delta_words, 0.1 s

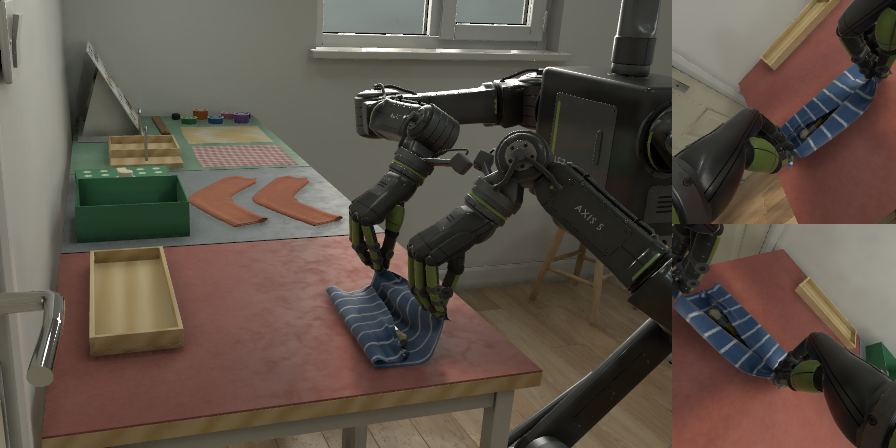R 84 413 1080, 6 100 4, -89 7 -45, 0, tips 15 38 126, 22 51 126, 4 50 127, -12 47 122, -28 49 109. L 148 400 902, 5 100 1, 99 -5 13, 0, tips 15 -39 125, 21 -51 125, 5 -48 126, -12 -47 122, -28 -49 109. Base. Camera 476, 1 31 95, 100 -4 0

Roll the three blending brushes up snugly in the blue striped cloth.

R left 26 up 1 near 7 tipaway 2 tipright 4t502523492i498488496m501493497r500500500l500500500 L left 27 up 8 near 8 tipright 3t502484494i499510496m500506497r500499500l500499500 B500500500
